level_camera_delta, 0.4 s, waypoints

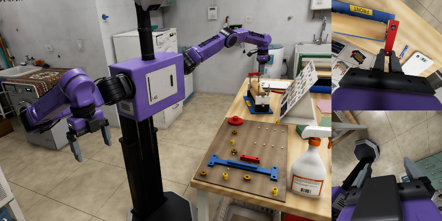R -261 391 609, 0 100 0, -68 0 -73, 94. L 610 473 1535, 1 100 0, 13 0 99, 17. Base. Camera 661, -4 42 91, 100 9 0

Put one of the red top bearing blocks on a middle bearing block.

L500542500500500500492 B500500500
